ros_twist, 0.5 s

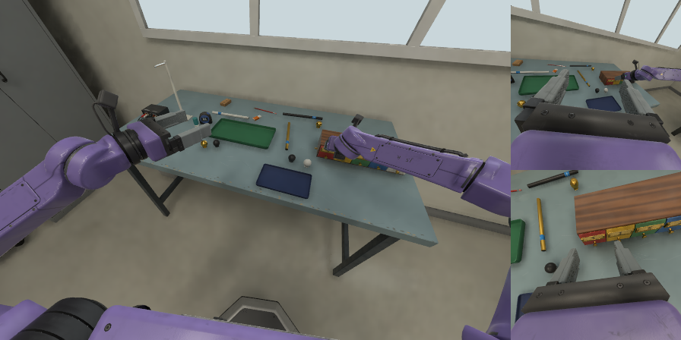R 690 -246 136, 73 -15 -67, -20 -98 0, 65. L 470 204 349, 81 -59 -7, -58 -81 5, 94. Base. Camera 129 10 573, 68 8 -73, 12 -99 0

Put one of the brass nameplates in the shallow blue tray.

right_twist: {linear: {x: 0.113, y: -0.007, z: -0.074}, angular: {x: -0.02, y: -0.11, z: 0.00}}
right_gripper: {position: 0.065}
left_twist: {linear: {x: 0.000, y: 0.000, z: 0.000}, angular: {x: 0.00, y: 0.00, z: 0.00}}
left_gripper: {position: 0.094}
cmd_vel: {linear: {x: 0.000, y: 0.000}, angular: {z: 0.000}}
